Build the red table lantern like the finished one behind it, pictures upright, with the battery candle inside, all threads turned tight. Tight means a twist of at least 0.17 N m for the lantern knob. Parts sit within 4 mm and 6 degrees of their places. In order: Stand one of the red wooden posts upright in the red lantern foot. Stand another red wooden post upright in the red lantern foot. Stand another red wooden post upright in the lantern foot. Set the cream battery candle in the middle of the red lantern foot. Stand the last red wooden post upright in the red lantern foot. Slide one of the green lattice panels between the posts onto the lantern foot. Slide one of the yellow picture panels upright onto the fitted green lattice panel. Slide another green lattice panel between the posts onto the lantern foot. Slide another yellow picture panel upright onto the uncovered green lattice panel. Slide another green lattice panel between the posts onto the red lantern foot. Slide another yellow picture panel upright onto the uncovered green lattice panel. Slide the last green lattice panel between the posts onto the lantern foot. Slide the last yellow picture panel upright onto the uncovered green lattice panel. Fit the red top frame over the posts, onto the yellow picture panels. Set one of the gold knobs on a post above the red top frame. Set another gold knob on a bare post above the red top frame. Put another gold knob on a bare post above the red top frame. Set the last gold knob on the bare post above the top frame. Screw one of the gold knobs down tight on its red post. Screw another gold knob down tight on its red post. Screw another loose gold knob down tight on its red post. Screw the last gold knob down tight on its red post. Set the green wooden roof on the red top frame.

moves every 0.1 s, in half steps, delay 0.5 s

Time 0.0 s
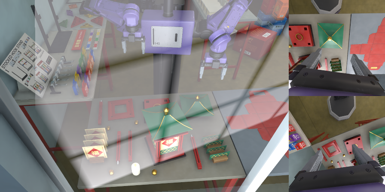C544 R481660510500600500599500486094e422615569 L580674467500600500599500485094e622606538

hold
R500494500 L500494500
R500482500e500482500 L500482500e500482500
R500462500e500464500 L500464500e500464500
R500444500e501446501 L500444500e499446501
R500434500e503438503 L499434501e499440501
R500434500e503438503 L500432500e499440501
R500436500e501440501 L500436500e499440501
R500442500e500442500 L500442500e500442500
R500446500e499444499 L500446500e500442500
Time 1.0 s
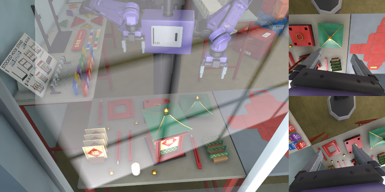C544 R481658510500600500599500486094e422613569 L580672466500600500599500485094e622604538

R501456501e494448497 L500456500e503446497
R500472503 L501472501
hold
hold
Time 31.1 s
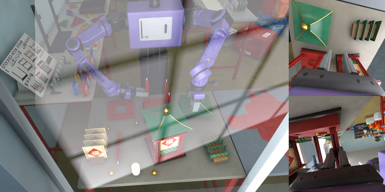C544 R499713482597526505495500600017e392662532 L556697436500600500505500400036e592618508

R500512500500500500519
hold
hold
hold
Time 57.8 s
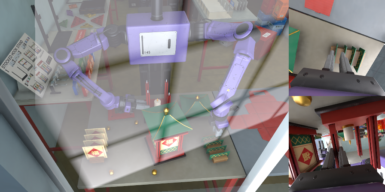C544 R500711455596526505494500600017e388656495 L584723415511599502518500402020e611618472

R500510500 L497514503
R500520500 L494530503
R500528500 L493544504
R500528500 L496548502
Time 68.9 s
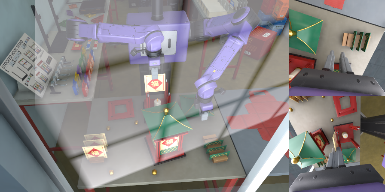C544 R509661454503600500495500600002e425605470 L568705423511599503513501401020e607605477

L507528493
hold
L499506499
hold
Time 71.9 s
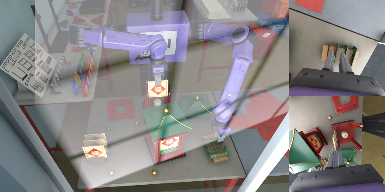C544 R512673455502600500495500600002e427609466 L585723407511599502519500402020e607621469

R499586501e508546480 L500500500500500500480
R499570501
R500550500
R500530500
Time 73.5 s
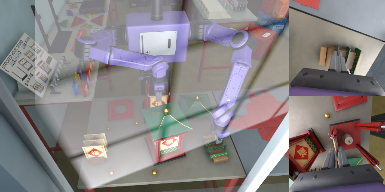C544 R512699455500600500495500600016e432621460 L585730407511599502518500402002e607626467

R451430467500502500500e448482528 L418410582507560501500
R420454445e424502533 L413414588508566500500
R391476426e406522537 L410416591510568501500
R371500418500500500500 L409414590510570501500
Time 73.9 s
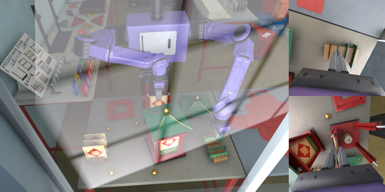C544 R512694455500600500495500600016e431619461 L583719409511599501513500401002e609620470

R360514418500498500504 L410412588509570503500e504460531
R355526423 L410410588509568503500e498462528
R356532425 L410412588507568501500e493464524
R357540424499498501500 L404416588507568501500e483466517
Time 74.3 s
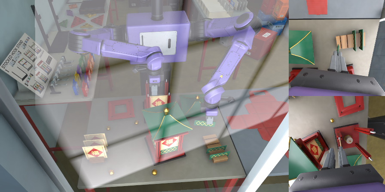C544 R505684450500600500496500600016e425615465 L571705421511599501481503402002e611609476

R358544422 L399422586506568503500
R357546421500498503500 L389434582504568504500
R357546421500498503500 L379444578504566504500
R358546422 L369460574503566506500
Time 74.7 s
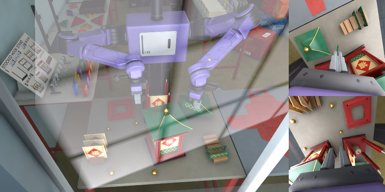C544 R484685437501600500495500600020e409621472 L557691434510599501447506416002e611602481

R361544422499498501500e476534522 L360472565502562507500
R373544431e485534513 L351484557499560510500e411500462
R388544440499498501500 L348496549496558510500e404508458
R420540456 L355506541496552510500e403514460
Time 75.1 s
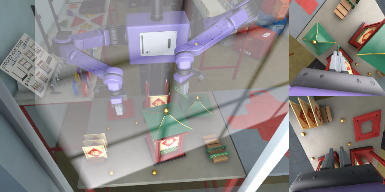C544 R462692425501600500494500600020e399629479 L541679447510600500420507440002e608597484

R450538471 L372514535495544509500e407518467
R476530485 L406520526496530507500
R491522495 L438526515497520506500
L468524508499510504500
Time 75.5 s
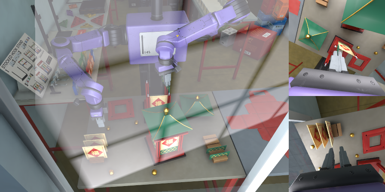C544 R440699413501600500493500600020e395634482 L520675457506600497405505470002e596594480

R501504499 L486522503
hold
hold
hold
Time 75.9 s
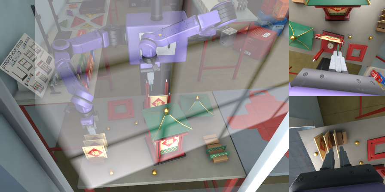C544 R432705408500600500493500600020e394637482 L501677462502600494400502492002e581596475

hold
hold
hold
hold
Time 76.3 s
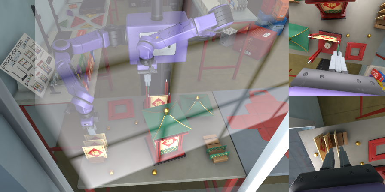C544 R432705408500600500493500600020e394637482 L499680463500600493400500495002e578598473

L500506500
L499514501
L499524501
L499528501
L500528500
L500524500
L500518497
L500512497
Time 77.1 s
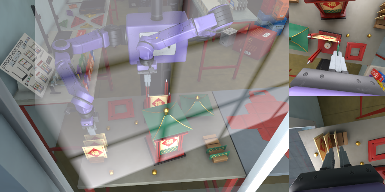C544 R432705408500600500493500600020e394637482 L499681463500600493400500495002e578598473

L500510497497500500500
L500510500496500502500
hold
L501504501497500500500
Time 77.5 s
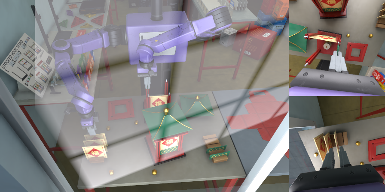C544 R432705408500600500493500600020e394637482 L498685463500600493400500495002e576599472

hold
hold
L500500500
hold
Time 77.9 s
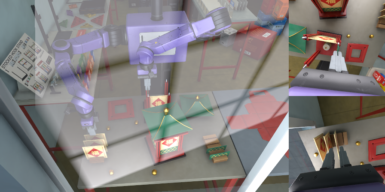C544 R432705408500600500493500600020e394637482 L498687463500600492400500495002e576600472

R501504501 L500506500
R501514501 L500516503497500500500
R501528501 L500538503
R501546501 L500560503494500500500e480520486
R500554500 L500580503e476532479
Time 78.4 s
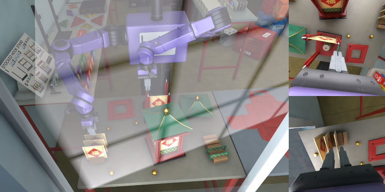C544 R432705408500600500493500600020e394637482 L498688463500600491400500495002e576600472

R500550500 L500592500
R501534499 L500600500
R503518500 L500602500
L499600501
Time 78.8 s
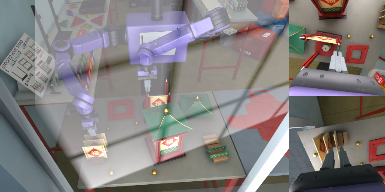C544 R432708408500600500493500600020e395638482 L498691463500600490400500495002e575600471

L500598503e466552478
R500500500500500500480 L501584501e473548482
R500500500 L501566501e480540486
L500542500
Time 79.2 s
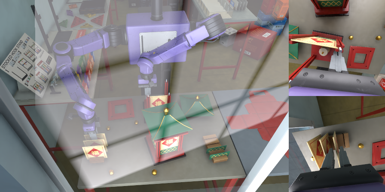C544 R432715408500600500493500600020e395640481 L498705463501599489400500495002e570605468

L500522500
L500508500500500500514
hold
hold
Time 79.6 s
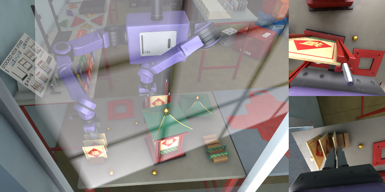C544 R432716408500600500493500600002e395640481 L498720463501599489400500495002e565613465

hold
R500494500
R500480500
R501462501500498500500 L500492500
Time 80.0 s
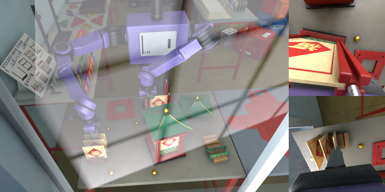C544 R432716408500600500493500600002e395640481 L498724463500599489400500495016e563616464

R503442503 L500480500
R516430515500490500500 L500454500
R535426533500476500500 L501424501
R559426554503460500500e489482517 L501398501e534448519
R578428572503446500500 L501382501e542444523
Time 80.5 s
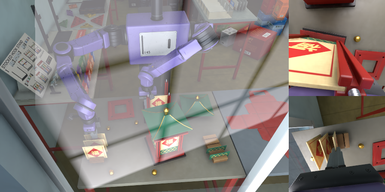C544 R432715408500600500493500600002e395640481 L498724463500599489400500495016e563616464

R591430581503438500500 L501376501e542444526
R597432587504436498500 L500374500e540446530
R598430588504434498500 L506378500500498500500e540448533
R598428591504434498500 L514386500500492500500e543450533
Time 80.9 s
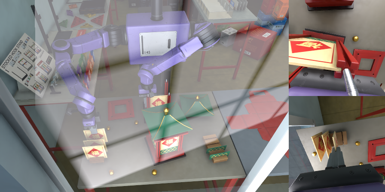C544 R434705410500600500488500599002e394637483 L498719463500599489400500495016e565613465

R597426590504432498500 L541404495501480501500e557454536
R597424590504432498500 L576426487501462501500e579458539
R597424590506432497500 L608454476503446503500
R600424590506434497500 L629480466503436503500
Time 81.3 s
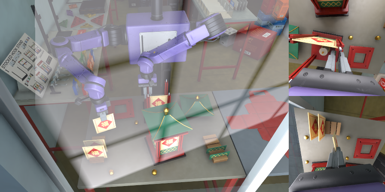C544 R447694421500600501459499591002e393634485 L498700463500599488400500495016e571604469

R600426590506434497500 L638500455504430504500
R600428590504434498500 L637514443504430501500
R601434591503432497500 L633522431504430501504e587512528
R604438591503432497500 L627532419503432500500e574520518
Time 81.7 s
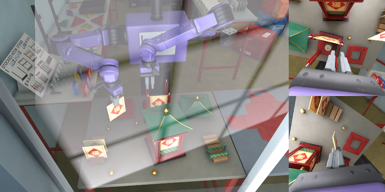C544 R461683435500600502430498571002e394629484 L503684462500599489401499487016e580596474

R599450587501436496500 L623540412503434500500e561528509
R591464576501444496500 L620550407501436499500e547530500
R572482561500456497500 L615558403501438499500e535534492
R549502541500470497500 L611564401503440497500e524538484
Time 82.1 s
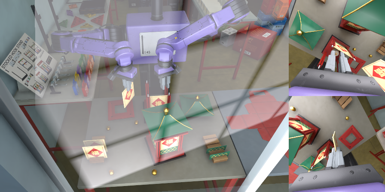C544 R477671449500600504409498542002e400622480 L523681456502600491412497453016e597593481

R527516523 L607570400501442496500e515542476
R511520508501492499500 L604572400501442496500
R504516501 L602572399500442494500
L602572396500442494500
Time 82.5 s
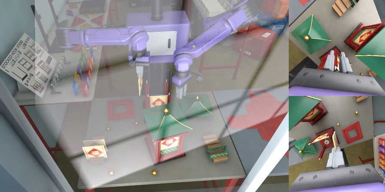C544 R492663462499600504400499509002e409615474 L542686444504600494434498425020e607597483

L601572395500442494500
L600572393498440496500
L594572399498442496500
L583572408497448494500e476574455
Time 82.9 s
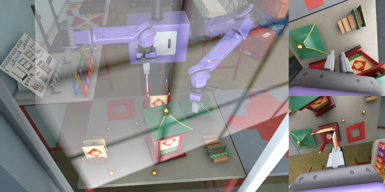C544 R498664468500600504400500496002e414614471 L559696428506600497460500408020e611603480

L564568428497460494500
L543562452497474497500
L522550474497486497500
L510536490
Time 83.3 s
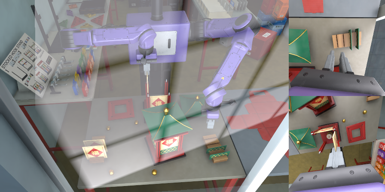C544 R498665468500600505400500495002e415615470 L574707412509600501491502400020e609611474

L501522496
R499500501 L501512499
hold
hold
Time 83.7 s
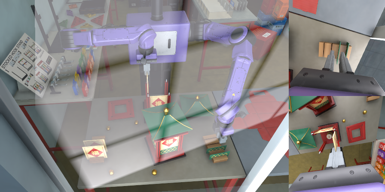C544 R498665468500600505400500495002e415615470 L585718400510599503515501401020e605622467

L500500500
hold
hold
hold
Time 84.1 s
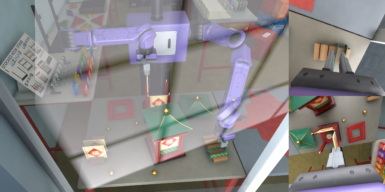C544 R498665468500600505400500495002e415615470 L587722399511599502518500402020e604625466

R500504500
R500510500
R500518500e498516493
R500524500
R500526500
R500526500
R501518499
